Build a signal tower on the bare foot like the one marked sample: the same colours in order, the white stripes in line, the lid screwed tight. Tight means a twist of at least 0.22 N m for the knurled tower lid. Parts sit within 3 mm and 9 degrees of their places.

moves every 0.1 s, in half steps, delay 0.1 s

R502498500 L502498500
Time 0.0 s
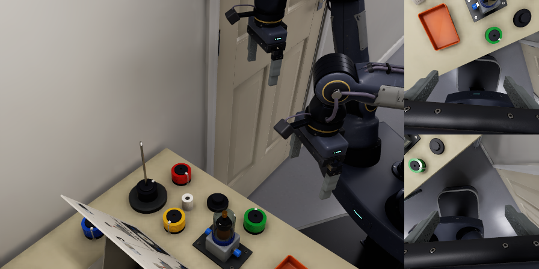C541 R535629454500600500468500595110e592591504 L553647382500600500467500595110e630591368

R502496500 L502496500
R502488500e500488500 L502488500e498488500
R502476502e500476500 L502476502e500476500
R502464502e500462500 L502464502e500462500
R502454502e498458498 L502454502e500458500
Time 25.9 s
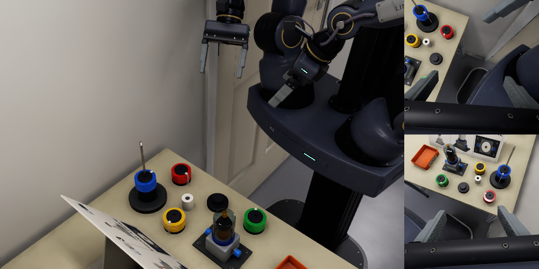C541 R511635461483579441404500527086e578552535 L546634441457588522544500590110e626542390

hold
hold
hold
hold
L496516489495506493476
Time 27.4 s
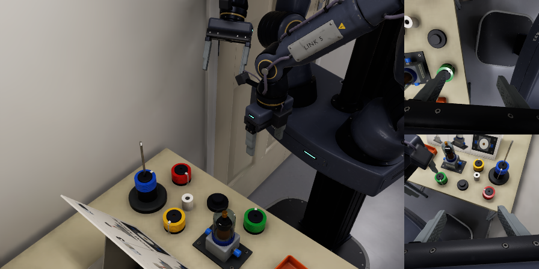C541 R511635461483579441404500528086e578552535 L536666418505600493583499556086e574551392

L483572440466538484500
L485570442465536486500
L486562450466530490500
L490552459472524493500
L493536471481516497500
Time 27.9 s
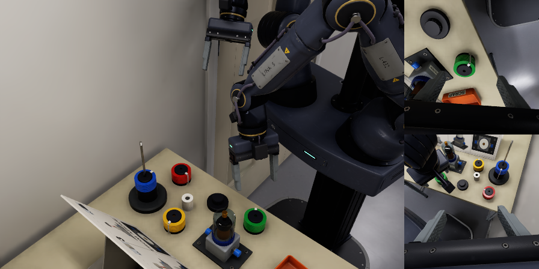C541 R511635461483579441404500528086e578552535 L532682405512593465596499530086e557561401

L497518484490508500500
hold
hold
hold
hold
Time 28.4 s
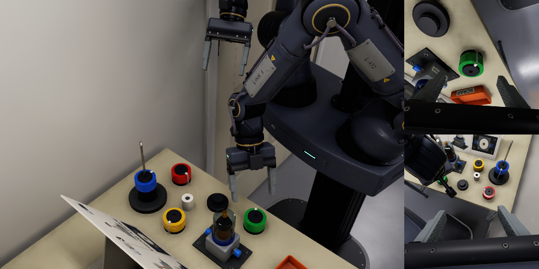C541 R511635461483579441404500528086e578552535 L531687401511589456597500523086e552565405

L504522489
L506546477498502502500
L509558470
L509554472
L508546476
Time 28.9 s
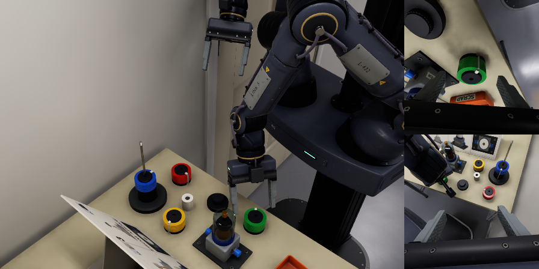C541 R511635461483579441404500528086e578552535 L531696396510589455598500522086e547569406

L507538480
L506526487
L504514491
L503506495
hold
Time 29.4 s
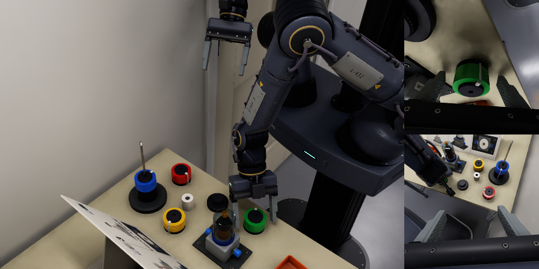C541 R511635461483579441404500528086e578552535 L532704393509589455598501522086e543576407

hold
hold
L502498500500500500462
hold
hold
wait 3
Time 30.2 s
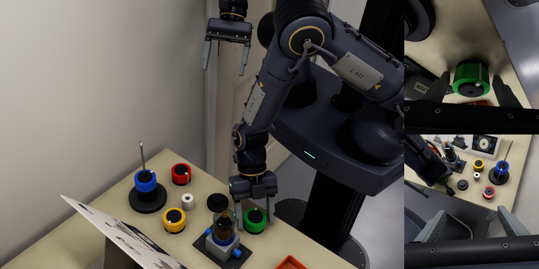C541 R511635461483579441404500528086e578552535 L532704392509589455598501522057e543576407

hold
hold
L502486500
L502462500502498500504
L492434510502502498500
L475416527500508498500
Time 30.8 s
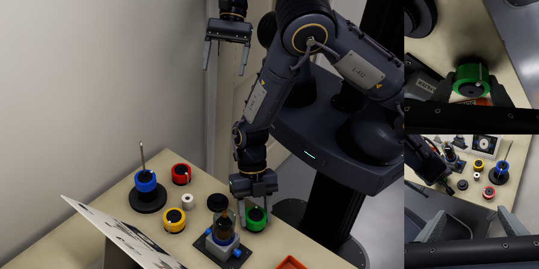C541 R511635461483579441404500528086e578552535 L532701393510589456598500522055e545573405

L451408542500512500500
L430410550500512500500
L415414546500514500500
L406416540500516500500
L400416531500518500500
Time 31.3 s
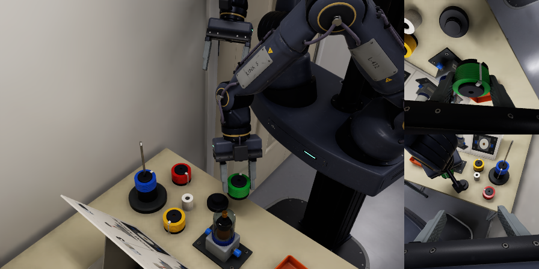C541 R511635461483579441404500528086e578552535 L519679402506589455599499513055e554563404

L399416525498518500500
L399416517498520502500
L399418513500522502500
L396420509500526502500
L396426507500528500500
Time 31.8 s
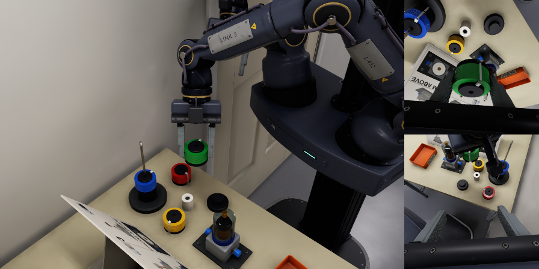C541 R511635461483579441404500528086e578552535 L492657409499589455600499496055e553564406

L395434514498530502500
L402454520498532502500
L413476524500530502500
L438502516500524502500
L461514507500514502500
